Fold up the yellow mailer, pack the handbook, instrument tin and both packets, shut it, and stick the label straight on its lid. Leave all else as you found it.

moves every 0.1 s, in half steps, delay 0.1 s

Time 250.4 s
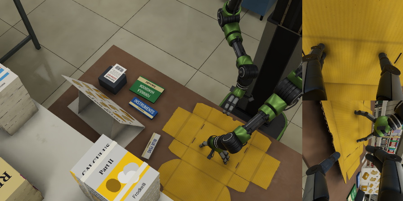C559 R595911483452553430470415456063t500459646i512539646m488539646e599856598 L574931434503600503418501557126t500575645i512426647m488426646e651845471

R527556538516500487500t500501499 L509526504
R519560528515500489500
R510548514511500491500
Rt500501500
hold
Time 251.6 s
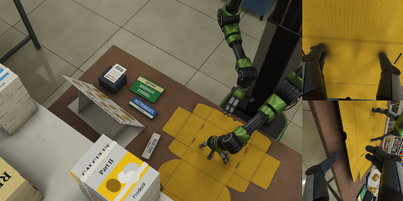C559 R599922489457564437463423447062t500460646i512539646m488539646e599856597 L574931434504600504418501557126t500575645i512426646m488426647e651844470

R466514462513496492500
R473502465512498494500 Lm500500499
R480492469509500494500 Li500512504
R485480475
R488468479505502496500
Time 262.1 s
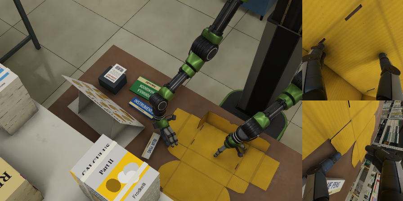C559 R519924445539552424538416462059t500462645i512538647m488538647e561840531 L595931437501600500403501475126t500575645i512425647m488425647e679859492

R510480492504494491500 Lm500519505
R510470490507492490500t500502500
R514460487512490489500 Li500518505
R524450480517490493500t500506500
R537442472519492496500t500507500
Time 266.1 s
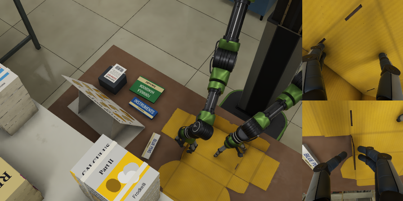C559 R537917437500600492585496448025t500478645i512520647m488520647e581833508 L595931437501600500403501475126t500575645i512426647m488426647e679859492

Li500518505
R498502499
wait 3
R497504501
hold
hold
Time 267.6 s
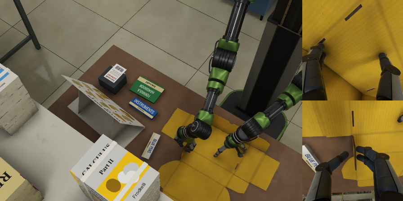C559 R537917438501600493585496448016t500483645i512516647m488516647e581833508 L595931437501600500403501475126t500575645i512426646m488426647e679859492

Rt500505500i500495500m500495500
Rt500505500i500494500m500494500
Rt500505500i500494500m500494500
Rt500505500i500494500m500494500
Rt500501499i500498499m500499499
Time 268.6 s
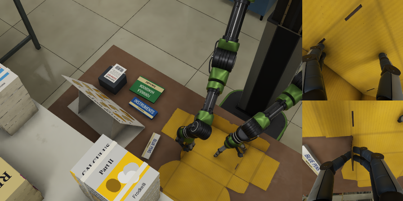C559 R537917437501600493585495448000t500493644i512507646m488506646e581833508 L595931437500600501403501475126t500575645i512426646m488426647e679859492

hold
Lm500519505
Li500519506
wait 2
R511494512514504497500
R522490525525506495500
R532490534520508499500
R536494542504508505500
R542500548490510510500 Lm500519506
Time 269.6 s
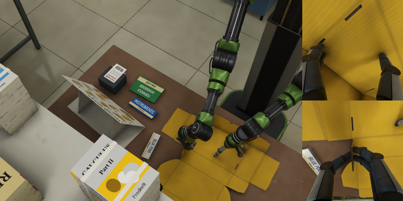C559 R539916440502600500584499446000t500493644i512506646m488506645e581831506 L595931437500600500403501475126t500575645i512425646m488426646e679859492

R547508555481512514500
R553518554478520514500 Li500520506
R555528550476526513500
R555540543474538509500
R554548538472548505500
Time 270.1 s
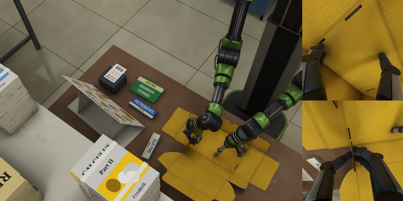C559 R547916447491599487578499438000t500493643i512506647m488506645e591847524 L595931437500600500403501476126t500575646i512426647m488426647e679859492

R549554527474558499500t500526484i500474484
R545556516475562495500
R533554508481550492500t500524485i500472482
R520550506490532493500
R511546505t500523486m500473485
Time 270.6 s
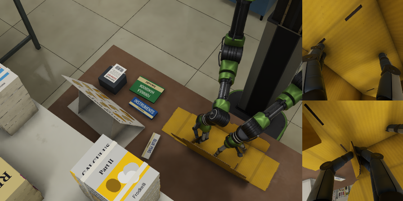C559 R555923451481594472552485416000t500495642i512507647m488508646e596852533 L595931437501600500403501476126t500575645i512426647m488426647e678859492

R505542503
R501538503t500522488i500470481
hold
Lt500492503i500519505m500518505
Rt500524485i500473484m500475487
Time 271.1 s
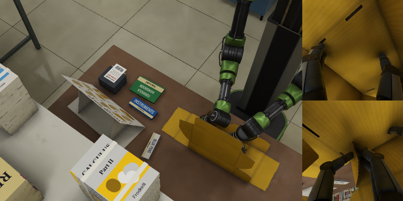C559 R557927451480593470547483413000t500496641i512509648m488507646e596852533 L595931437501600500403501476126t500576645i512427647m488427647e678858491

Lm500517505
Li500518505
L504532501t500491503i500514503m500513503
L506496499499498504500t500486501i500513500m500513500
L507448497499502504500i500512500m500512500
L520416482492522509500t500486501i500512500m500512500
L532400464483548515500t500489499i500511499m500510499
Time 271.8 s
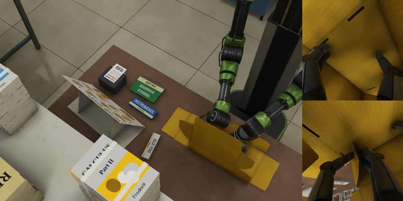C559 R557928451481594471547483413000t500497640i512510648m488508646e596852533 L596928437500600500403500477109t500564646i512438647m488438647e680859492

L551422450473570518500t500489500i500511500m500510500
L559448443467584523500t500489500i500512500m500511500
L559474439462588527500t500488500i500512500m500512500
L559490436460588530500t500489500i500512500m500511500
L556500437457584534500t500496500i500503500m500503500
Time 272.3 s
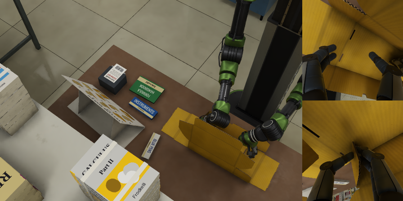C559 R557928451481594471547482413000t500497640i512510648m488508646e596852533 L606915427483597485404487526076t500547646i512455647m488454647e687860496

L555506438455582537500t500481498i500514499m500514499
L551510443453580540500t500496500i500503500m500504500
L549512444452578542500t500487498i500511499m500511499
L544514447450578544500t500505500i500497500m500497500
L539514451450576544500i500496500m500497500
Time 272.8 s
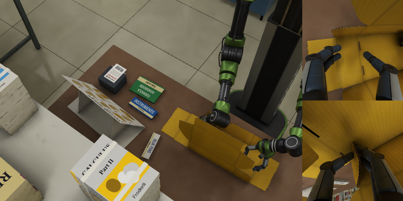C559 R557928451481594471547482413000t500497640i512510648m488508646e596852533 L616916415448582476438483577050t500533645i512466646m488466646e689860494

L532514457452578542500t500507501
L526512462451576539500
L518506474462558530500
L510502485477536518500
hold
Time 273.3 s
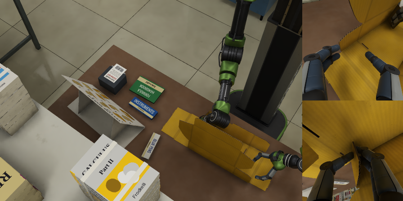C559 R557928451481594471547483413000t500497640i512510648m488508646e596852533 L621918407419557487484500599061t500540646i512461646m488462646e687857477

hold
hold
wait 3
L496502499
hold
L494502501
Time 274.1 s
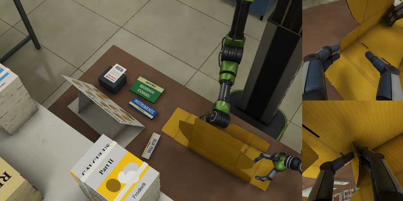C559 R557928451481594471547483413000t500497640i512510648m488508646e596852533 L622918407418556489489502599061t500540646i512461646m488462646e686856474

hold
hold
hold
L477510477500498500500
L456518458498496499500
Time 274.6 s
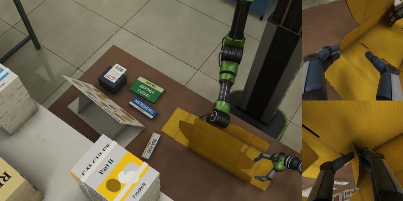C559 R557928451481594471547483413000t500497640i512510648m488508646e596852533 L621918407418556489489502599061t500540646i512461646m488462646e686856474

L438522452
L431520467
L431516494
L438510516
L471506536
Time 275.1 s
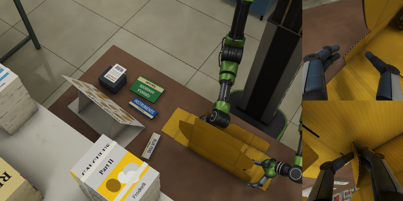C559 R557928451481594471547483413000t500497640i512510648m488508646e596852533 L609922401418556488487503599061t500540646i512461646m488461646e681851463

L507504549
L536502571501500498500
L543500593501500496500
L529500605500502493500
L508500608501504491500
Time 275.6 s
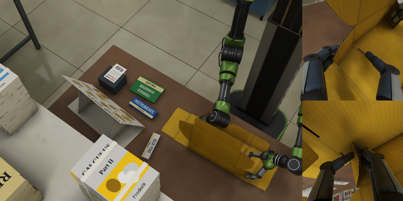C559 R557928451481594471547483413000t500497640i512510648m488508646e596852533 L612923413419557488487503599062t500540646i512461646m488460647e683856475

L482498604502506490500
L458498595504506488500
L434498581502504487500
L416498566503504485500i500504500
L402500544501500488500i500507500
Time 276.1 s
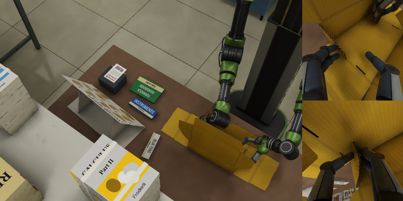C559 R557928450480594471547482413000t500497640i512510648m488508646e596852533 L607922432424564490490503599065t500540646i512456646m488461646e688860492

L396500520500498493500i500508500
L397500497499492497500i500509500
L410498482500490500500
L461498493502496501500
L519498508502504501500
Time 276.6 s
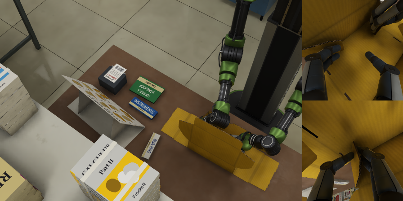C559 R556928450481594470546482413000t500497640i512510648m488508646e596852533 L588923434427567488486503599060t500540646i512464646m488461646e682859489

L566486517500510500500
L590470511499510502500i500498501
L598442492498506506500
L595424476498504510500i500497500
L570434473
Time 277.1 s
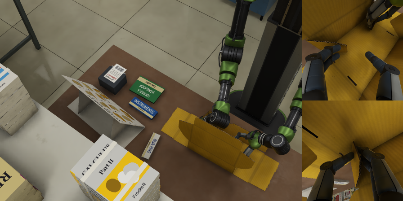C559 R556928450481594470546482413000t500497640i512510648m488508646e596852533 L601917435425566491491503600061t500540646i512463647m488461646e687860493

L539460483500500507500i500498500
L515484493501500503500
Li500499500
hold
hold
hold
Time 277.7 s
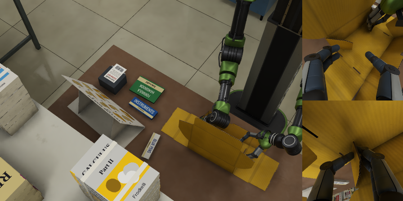C559 R556928450481594470546482413000t500497640i512510648m488508646e596852533 L608910432423563491491503600062t500540646i512461647m488461646e689860496

L521490512477518498500
L545482524453538497500
L567474534435554496500
L574472537427560496500
L576474541427564493500
L576476541428566492500
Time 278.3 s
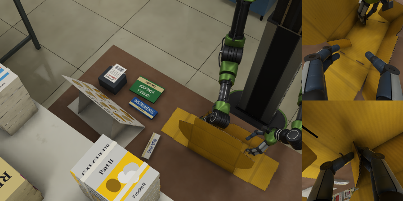C559 R556928450481594470546482413000t500497640i512510648m488508646e596852533 L616907436421561491514531594062t500540646i512461647m488461646e692860502

L575478540430568488500
L571482537431568487500
L567488534433570485500
L560496532434570483500
L551512528435572482500
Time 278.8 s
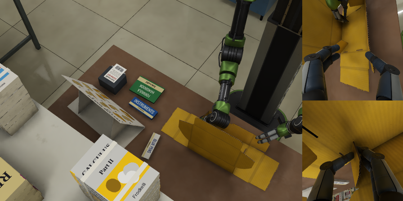C559 R556928450480594470546482413000t500497640i512510648m488508646e596852533 L631903443423563497552566554062t500540646i512461647m488461646e698859515

L538532522439570482500
L506566509453556484500
L474588492468540490500
L447564464482532490500
L433520439492532490500
